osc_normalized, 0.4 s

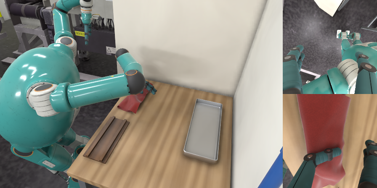R 467 20 888, 35 -21 -91, 79 -45 41, 57, tips 0 16 127, 12 91 138, -12 91 138. L 197 328 1099, -11 -1 -99, 0 -100 1, 126, tips 0 75 145, 12 -74 147, -12 -74 147. Base. Camera 340 -891 1583, 12 79 -60, 99 -14 1

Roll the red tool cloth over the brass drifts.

[-0.188, 0.107, -0.001, 0.000, 0.000, 0.000, 0.05, 0.000, 0.000, 0.000, 0.000, 0.000, 0.000, 0.000, 0.000, 0.000, 0.000, 0.000, 0.000, 0.000, 0.000, 0.000, -1.00, 0.000, 0.000, 0.000, 0.000, 0.000, 0.000, 0.000, 0.000, 0.000, 0.000, 0.000, 0.000]
